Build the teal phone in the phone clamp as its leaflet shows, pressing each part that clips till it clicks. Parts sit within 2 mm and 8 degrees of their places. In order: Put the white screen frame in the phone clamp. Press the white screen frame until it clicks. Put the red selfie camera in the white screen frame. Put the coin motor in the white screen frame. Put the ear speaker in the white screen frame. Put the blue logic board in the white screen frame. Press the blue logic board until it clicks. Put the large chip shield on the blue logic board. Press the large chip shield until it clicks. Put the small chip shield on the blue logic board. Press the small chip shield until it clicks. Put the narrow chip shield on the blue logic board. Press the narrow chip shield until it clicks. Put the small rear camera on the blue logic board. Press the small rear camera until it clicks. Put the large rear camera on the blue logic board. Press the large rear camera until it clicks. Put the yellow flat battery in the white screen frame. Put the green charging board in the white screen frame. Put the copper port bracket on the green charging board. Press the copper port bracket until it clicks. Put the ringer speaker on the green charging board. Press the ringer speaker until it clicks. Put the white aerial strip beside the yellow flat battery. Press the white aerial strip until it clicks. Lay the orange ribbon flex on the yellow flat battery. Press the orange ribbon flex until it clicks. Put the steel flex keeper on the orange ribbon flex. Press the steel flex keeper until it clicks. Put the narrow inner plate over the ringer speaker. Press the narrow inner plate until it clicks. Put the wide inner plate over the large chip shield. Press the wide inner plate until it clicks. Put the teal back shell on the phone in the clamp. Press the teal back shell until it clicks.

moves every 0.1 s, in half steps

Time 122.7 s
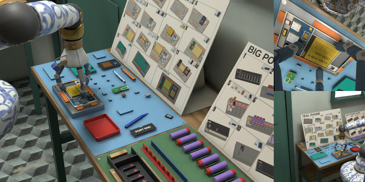C532 R453668523500600498450502586078t500452647i539523646m458524647e438581448

Ri507503500
Rt500499500i507503500
Ri508503500
R498496499i509503500
R498492499
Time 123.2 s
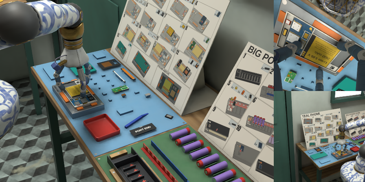C532 R453668523500600497450502586084t500450647i545525646m457525647e438581448

R498484499502500501500i506502500
R501478498504500499500i498500500
R501484498i496499500
hold
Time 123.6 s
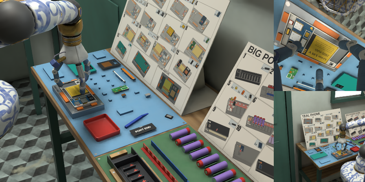C532 R453665522501600499450501586085t500450647i546526646m457525647e436580446

Ri498499500
hold
R502500501500502500500t500503500i498498500m502498500
R509502503502518501500t500508497i493496499m507496497
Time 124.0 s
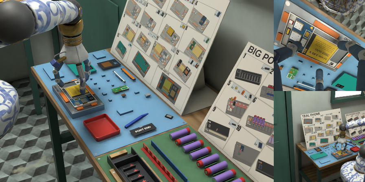C532 R453665522500600500452501588081t500452646i543525646m458524647e436580446

R521504507502538501500t500512492i489494493m510494492
R535502510500552500500t500512490i490494491m510494490
R546496514500562500500t500512489i490494488m511494489e512494525
R552496516500564500500t500509495i498499500m502499500
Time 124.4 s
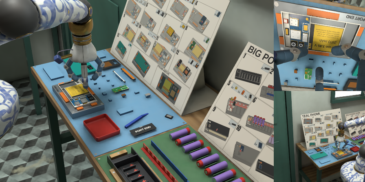C532 R462665525500600500491500600049t500468634i529517635m472516635e438578450

R554496516500566500500t500507500i489494498m510494498
R552498516501564498500t500495503i497498497m502499497
R550498515501564498500t500496499i499500495m500500496
R550500515501564498500t500499497i501501497m499500498
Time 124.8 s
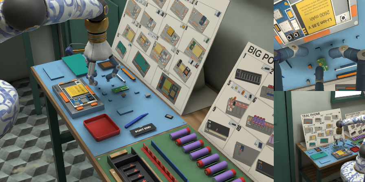C532 R473664529499600500541500591045t500468635i526515633m474515633e441577457

R552502516501564498500t500504497i500500499m500500499
R550504515500564500500i492495496m508495496
R547508512500562500500t500510496i483490490m516491490
R535534510501554498500t500501500i501500501m499501501
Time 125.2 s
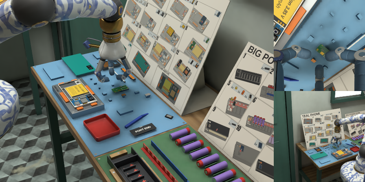C532 R484666532499600500578500563024t500476631i515509627m484509627e444577465

R523556506501542498500
R511542504501524498500m491505505
hold
Rt500499500
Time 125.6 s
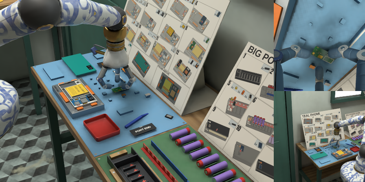C532 R486673533500600501587500550040t500472633i524514633m476514633e447580468

hold
R500502500
R502510501498500499500
R502516501
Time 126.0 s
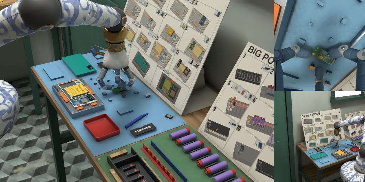C532 R486675533500600500587500550040t500472633i524514633m476514633e447581468

R501516503
R500514500
R500510500
R500506500
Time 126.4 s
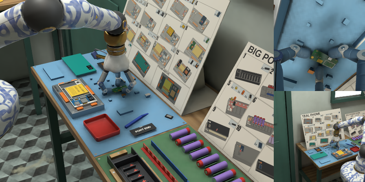C532 R486677533500600500587500550040t500472633i524514633m476514633e448582469

hold
hold
Rt500504500i497499500m503499500
Rt500506500i495498500m504497500
Rm504497500
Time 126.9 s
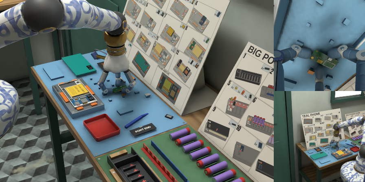C532 R486678533500600500587500550035t500475633i522513633m478513633e448582469

Rt500503500i495497500m504497500
Rt500503500i495497500m505498500
Ri495497500m505498500
Rt500501500i499499500m501500500
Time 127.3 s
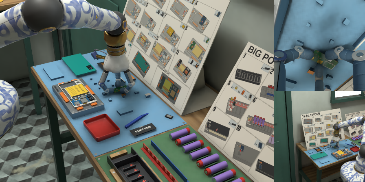C532 R486678533500600500587500550026t500478633i518510633m482510633e448582469

Rt500500499i497498498m503499498
Rt500502497i495497496m505498496
Rt500502498i495498497m505498497
Rm504498498
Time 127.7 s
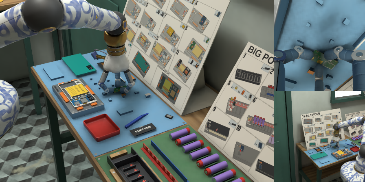C532 R486678533500600500587500550025t500478632i517509632m482510632e448582469

hold
hold
R500492500
R496482501
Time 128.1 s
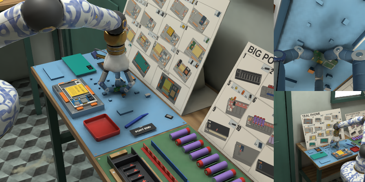C532 R486677533500600500587500550025t500478632i517509632m482509632e448582469

R479460499499500502500
R456446498499498504500e477468486
R427458498496498505500
R403482498496498507500
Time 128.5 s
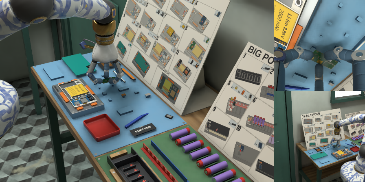C532 R474668532498600498586502551025t500478632i517509632m482509632e443575466

R392494499496498507500
R391500498497498508500
R393504497497498508500
R401506498497498508500
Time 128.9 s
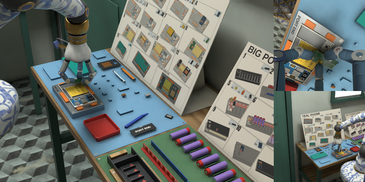C532 R450668531495600496585507552025t500478632i517509632m482509632e437567465

R422508499497498508500
R449508499497498508500
R475504500
hold
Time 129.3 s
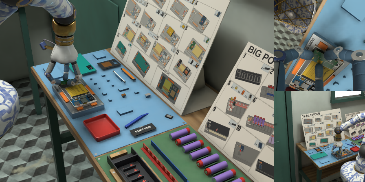C532 R441670531491599494584511553025t500478632i517509632m482509632e435565466

R498500499
hold
hold
R501504498
R501506498
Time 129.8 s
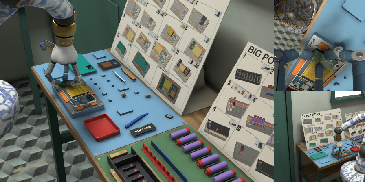C532 R441670531491599494584511553025t500478632i517509632m482509632e435565466

R501506498498500499500
R500506500
R500504500
R500502500i496500499m504497498
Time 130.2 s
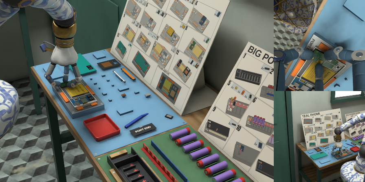C532 R441671531491599493584511553025t500478632i517509632m482509632e436566467

R498502499
hold
R500500500
hold
Ri497500499m503498498
Rt500501500i499500500m501499500
Rt500499500i501500500m499500500
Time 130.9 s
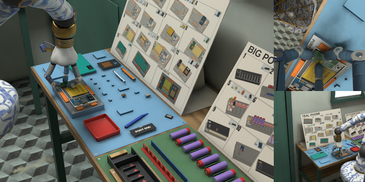C532 R441672531491599493584511553025t500478632i517509632m482509632e436566467

Rt500498500i501501500m499501500
Rt500497500i502502500m498501500
Rt500497500i503502500m497502500
Ri504502500m497502500
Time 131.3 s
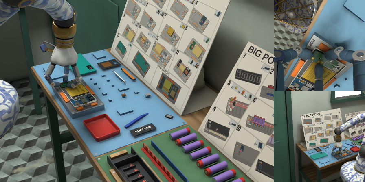C532 R441672531491599493584511553029t500475632i518510632m480510632e436566467

hold
Ri503502501
hold
Ri502501501
R500496500
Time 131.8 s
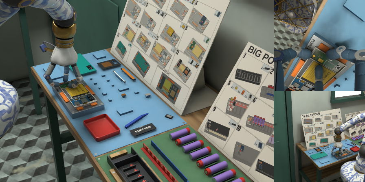C532 R441672531491599493584511553033t500474632i521512632m478512633e436566467

R500490500503500499500
R498482499508500490500i501501500
R498478499512500483500m500501500e464470477
R498484499509500486500e474480483
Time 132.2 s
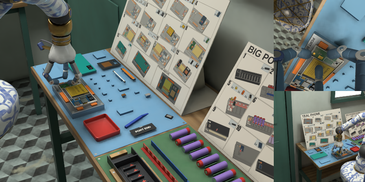C532 R440668531498600498585503553035t500474632i522513632m478512633e431562464

hold
hold
hold
R511488506504502495500t500497500i502501500m497502500
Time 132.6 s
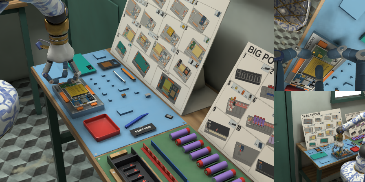C532 R441668531500600500585500553035t500474632i522513632m478512633e430561463

R525478515506502487500t500492502i507504502m493505502
R540484524510504484500t500490507i511507509m488507509
R549496530510504482500t500484514i512507513m488507513
R542498525510504482500t500487511i511507510m489506510
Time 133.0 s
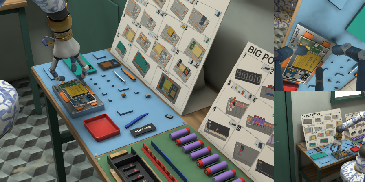C532 R449665536511599506585488550061t500462641i533519641m466520641e428559465

R528494518509502486500i506504505
R514496509505500491500i503502502
hold
hold
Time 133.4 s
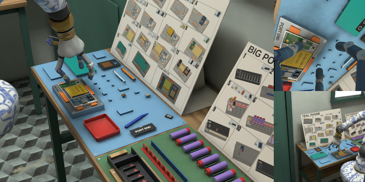C532 R453664538518598510585480549075t500454646i540523646m461523646e427557466

R500498500
R500500500
R500506500
R500512500501502498500
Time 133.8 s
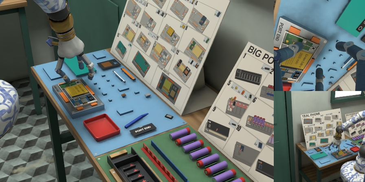C532 R453665538518598510585479549076t500454646i540523647m461523646e428557467

R500512500
R498508499500500500500
hold
R498500499
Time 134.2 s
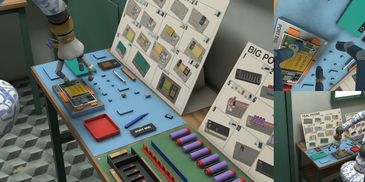C532 R453667538518598510585479548075t500454646i540523647m461523646e428557468

R496500499
hold
hold
hold
R500496500
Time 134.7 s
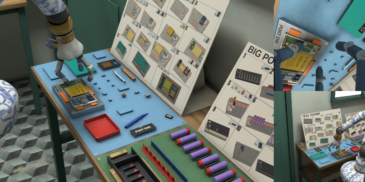C532 R452667538518598510585479549076t500454646i540523647m461523646e428557468

R500490500
R498484499
R493482496499500504500t500503500i498498500m504498497
R466494476488500521500t500505497i496497497m506497494
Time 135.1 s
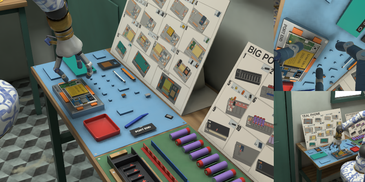C532 R451663537516598509585482549072t500456646i539523646m463521644e426556466

R442508461481500536500t500505496m505497494
R455508472486500527500t500505494i495497494
R482504490494500511500t500504499i495497499m504497499
Rt500511497i485492495m514492495
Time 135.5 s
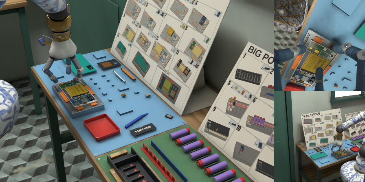C532 R443665532501600501587499550058t500463642i532518642m469518640e429559464

Rt500501499i498499499m502499499
R507498504501500498500t500501499i498499498m502499499
R538496524508500482500t500496502i504502502m496503503e497496508
R564496541516500465500t500493505i508504505m492505507
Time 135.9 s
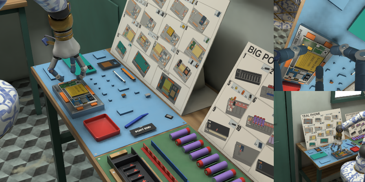C532 R449665535509599505586489549053t500464642i529517641m472517639e429559465

R546496531513500475500t500490506i511506506m488507508
R517496512506500489500t500492504i509505504
Ri505503502
R500500500
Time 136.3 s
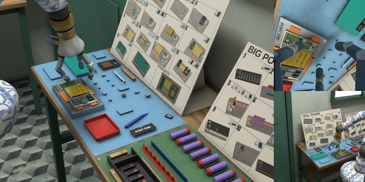C532 R453664538517598509585480549075t500454647i539522647m461523646e428557467

hold
R500504500
R498510499503498499500
R498512499
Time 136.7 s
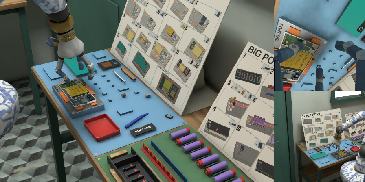C532 R453666538518598510585479549075t500454647i540523647m461523646e428557467

R500510500503500499500
R500506500
hold
R498500499
R496500499t500499500
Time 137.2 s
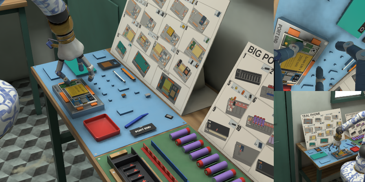C532 R453667538518598511585479549075t500455647i540523647m461523646e428558467

hold
hold
R500498500
R500494500
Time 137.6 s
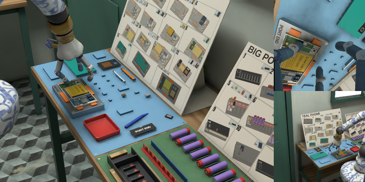C532 R452666538518598511585479549075t500454647i540523647m461523646e428557467

R500488500
R500480500
R481488487494500511500t500505497i495498496m504497496
R448504465483500530500
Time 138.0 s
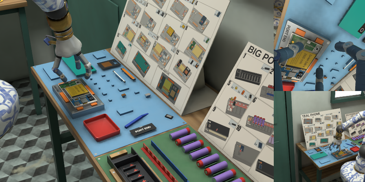C532 R449664536513599507586485549069t500457645i537521645m463521644e426557465

R445510464482500534500t500505495i495497494m505497494
R470506481489498519500t500504499i497498499m504498499
Rt500513497i486491496m515492496
Rt500504498i497498499m503499499
